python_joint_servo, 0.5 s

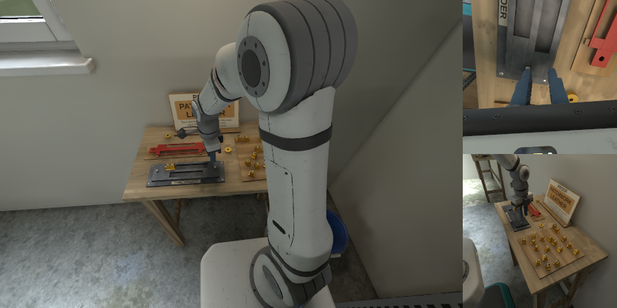R joints -22 16 120 0 43 98, 461 165 870, 1 0 -100, 97 25 1, 22. Torso joints 391. Camera 0 141 1419, 64 -7 -76, -11 -99 0
arm.servo_j([-0.389, 0.285, 2.095, 0.002, 0.753, 1.710])
arm.gripper.move(0.022)
torso.move(0.391)

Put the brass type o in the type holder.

arm.servo_j([-0.088, 0.225, 2.206, -0.007, 0.705, 1.178])
